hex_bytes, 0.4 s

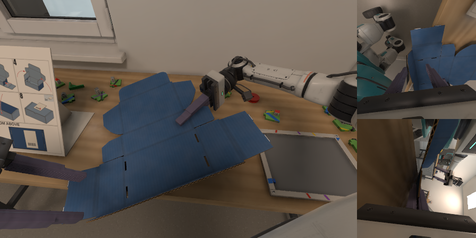R 9 366 348, -72 33 -60, -23 -94 -24, 3. L -190 323 120, 56 80 20, -28 -4 96, 64. Base. Camera 444, 0 71 70, 100 0 0

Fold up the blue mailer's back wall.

8158A47FD9938034B2FFFA6CA217D48327707977F2800800800
